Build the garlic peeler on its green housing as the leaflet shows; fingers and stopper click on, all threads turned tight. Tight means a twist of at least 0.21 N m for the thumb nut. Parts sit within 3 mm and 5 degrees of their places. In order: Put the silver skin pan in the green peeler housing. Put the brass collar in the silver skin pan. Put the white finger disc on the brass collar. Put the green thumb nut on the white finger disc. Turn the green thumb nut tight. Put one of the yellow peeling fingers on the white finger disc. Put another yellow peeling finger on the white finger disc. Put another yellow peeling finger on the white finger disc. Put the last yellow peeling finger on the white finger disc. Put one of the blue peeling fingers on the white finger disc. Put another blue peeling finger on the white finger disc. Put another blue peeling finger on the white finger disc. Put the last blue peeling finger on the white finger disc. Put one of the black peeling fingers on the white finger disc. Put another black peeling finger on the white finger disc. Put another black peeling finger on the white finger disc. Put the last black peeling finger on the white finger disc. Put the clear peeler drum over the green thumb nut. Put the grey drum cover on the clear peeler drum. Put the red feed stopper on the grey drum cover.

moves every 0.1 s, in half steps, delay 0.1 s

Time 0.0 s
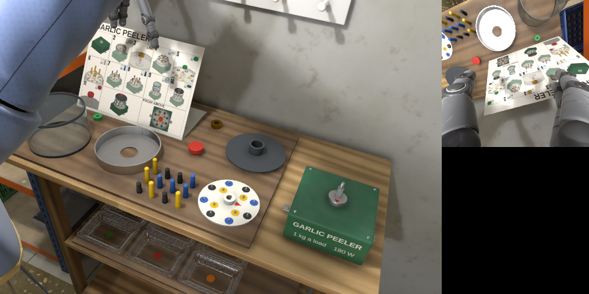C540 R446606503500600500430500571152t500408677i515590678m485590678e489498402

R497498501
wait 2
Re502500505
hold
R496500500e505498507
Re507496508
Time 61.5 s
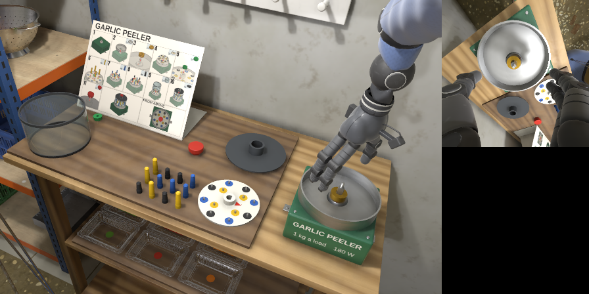C540 R582641408496600507417501444134t500421677i515578679m485577678e553501312

R448508509498488499500t500506500i500490500m500489500
R448512509498488499500t500506500i500489500m500488500
R449516507498490499500t500507500i500489500m500489500
R449518507498490499500t500507500i500489500m500489500
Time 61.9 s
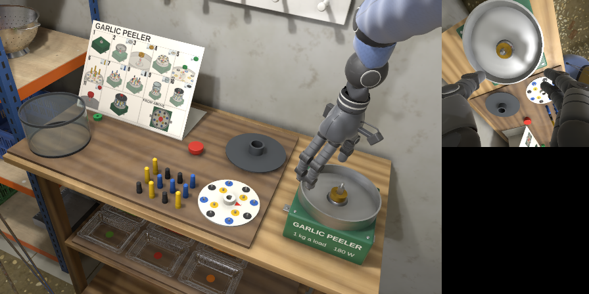C540 R571644410496600505423501436113t500429677i515565678m485563678e553501314

R449518507500490500500t500508500i500489500m500488500e502524505
R451518508500488500500t500509500i500489500m500488500e502536501
R452518506498488499500t500509500i500489500m500488500e502534505
R450518505498490499500t500509500i500488500m500488500e501520514
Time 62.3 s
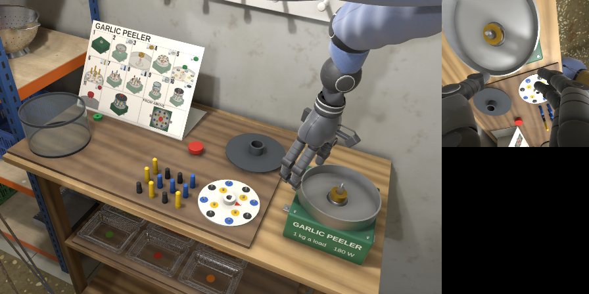C540 R561648411496600504429501430090t500439677i515552678m485550678e553505315

R451516508498490499500t500509500i500488500m500488500
R450516510498488499500t500509500i500488500m500488500
R449520507498488499500t500511500i500488500m500488500
R449518507500488500500t500512500i500494500m500494500
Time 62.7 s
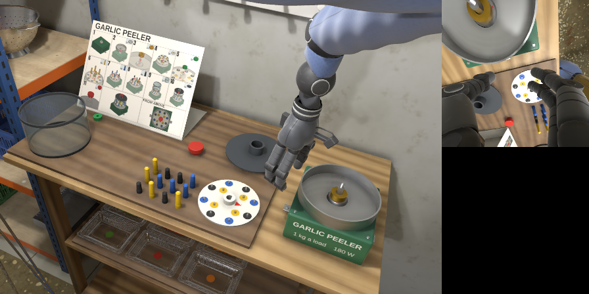C540 R551653413497600503435500424065t500449677i515538679m485536678e553508318

R450518505500488500500t500512500i500494500m500495500
R452518506499490497500t500512500i500495500
R450518510499490497500t500501500i500498500
R450518510498490499500t500503499i500495499m500496499e500510525
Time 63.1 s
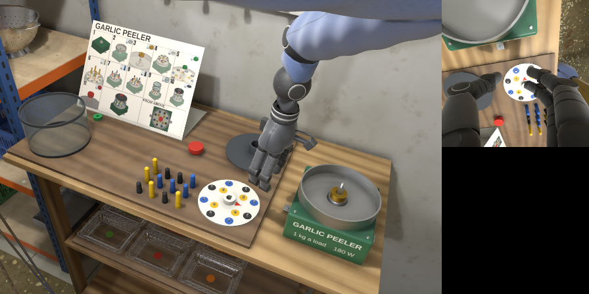C540 R541657414498600502442500419044t500464677i515530679m485530678e553511322

R449518507500490500500t500504500i500499500m500499500e499510524
R451518508500490500500t500504499i500498499m500499499
R452520509498490499500t500505499i500497499m500497499
R452528504498490499500t500503500i500501500m500501500
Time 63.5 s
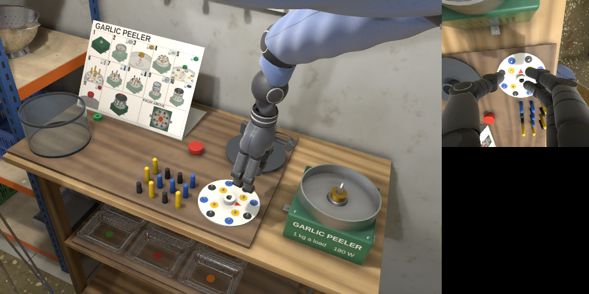C540 R530662416498600501448500415039t500467676i515528678m485528678e553513328

R456528506501488498500t500501500i500499500m500500501
R460534506501486498500t500504500i500498500m500498500e497540514
R468536505499486497500t500501500i500501500m500502500e495554513
R478534502498488499500m500502500e495548509
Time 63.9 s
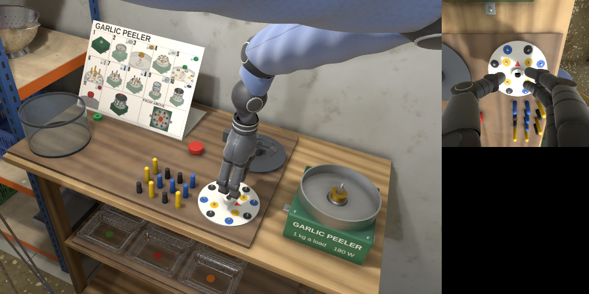C540 R522670417499600500456500410034t500470676i515527678m485527678e553519334

R490528502500492500500e496528507
R495514502501496498500
R496502500
hold
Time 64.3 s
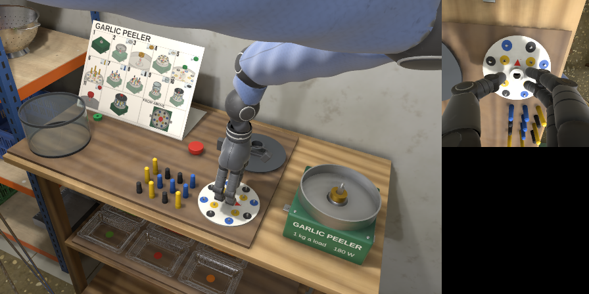C540 R520675418500600500461500408036t500470676i515529678m485529678e552525336

R498498499500500500500
R498498499
hold
hold
hold
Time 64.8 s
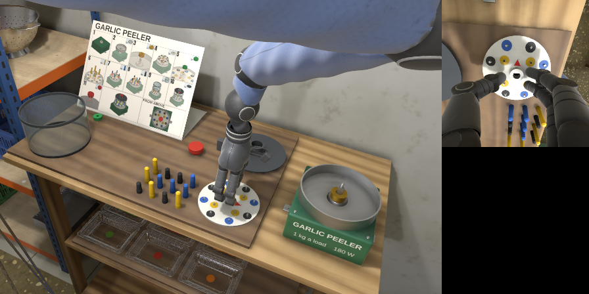C540 R520675418500600500461500408036t500470676i515529678m485529678e552525336

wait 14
R496510500
R493522501
R494524499
R497520501
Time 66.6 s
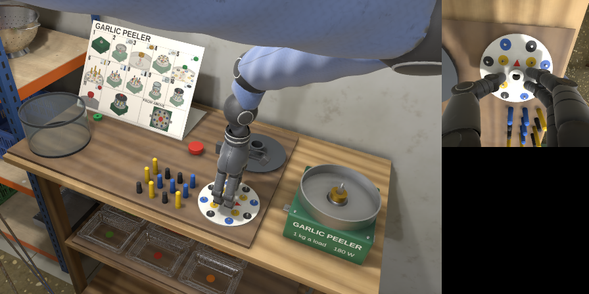C540 R519678418500600500461500408036t500470676i515529678m485529678e552527337

R498512499
R496502498
hold
Rt500503501i500497501m500497501
Rt500504501i500496501m500496501
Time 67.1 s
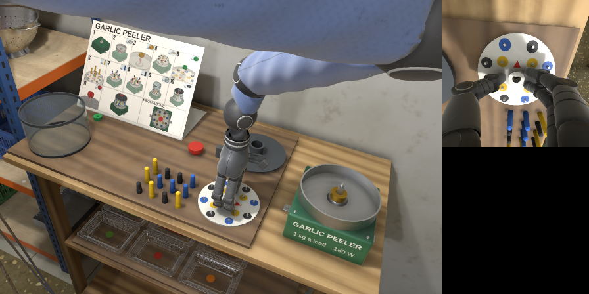C540 R519681418500600500461500408036t500470676i515528678m485528678e551529337

hold
Rt500506500i500495500m500495500
Rt500506500i500494500m500494500
Rt500506500i500494500m500494500
